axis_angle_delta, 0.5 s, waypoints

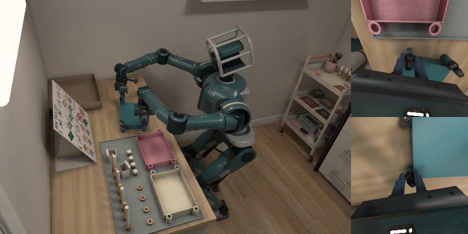R 581 -241 59, 1 0 -100, -14 99 0, 24. L 470 3 56, 1 -2 -100, 100 -6 1, 25. Base. Camera 589 1209 1049, -19 -77 -61, -98 19 7

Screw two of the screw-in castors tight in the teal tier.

right position: 0.0 0.0 0.0; rotation: 0.02 0.01 -1.00 36.2; gripper: 0.0
left position: 0.0 0.0 -0.1; rotation: 0.00 -0.01 -1.00 37.1; gripper: 0.0
base: 0.0 0.0 0.0
